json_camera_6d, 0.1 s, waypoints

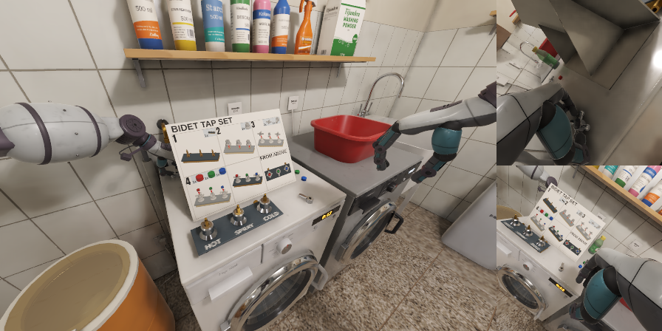R 364 7 397, -1 86 51, -61 -41 68, 47, tips 21 24 153, 30 91 155, 6 92 155. L -308 37 729, -7 71 70, -97 13 -23, 24, tips 24 -27 133, 25 -89 135, 8 -54 93. Base. Head -8 31. Camera 414, 0 -85 -52
{"right": {"position": [0.364, 0.007, 0.397], "rotation": [-0.791, 0.311, -0.526, -0.611, -0.410, 0.677], "gripper": 0.047, "thumb": [0.021, 0.024, 0.153], "index": [0.030, 0.091, 0.155], "middle": [0.006, 0.092, 0.155]}, "left": {"position": [-0.308, 0.037, 0.729], "rotation": [0.249, 0.692, -0.678, -0.966, 0.125, -0.227], "gripper": 0.024, "thumb": [0.024, -0.027, 0.133], "index": [0.025, -0.089, 0.135], "middle": [0.008, -0.054, 0.093]}, "base": [0.000, 0.000, 0.000], "head": [-0.133, 0.547]}

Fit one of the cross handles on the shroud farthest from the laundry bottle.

{"right": {"position": [0.365, 0.007, 0.397], "rotation": [-0.794, 0.309, -0.523, -0.607, -0.412, 0.680], "gripper": 0.046, "thumb": [0.021, 0.025, 0.153], "index": [0.030, 0.091, 0.155], "middle": [0.006, 0.092, 0.155]}, "left": {"position": [-0.308, 0.040, 0.731], "rotation": [0.253, 0.691, -0.677, -0.965, 0.134, -0.224], "gripper": 0.024, "thumb": [0.024, -0.028, 0.133], "index": [0.025, -0.089, 0.135], "middle": [0.009, -0.054, 0.093]}, "base": [0.000, 0.000, 0.000], "head": [-0.149, 0.535]}
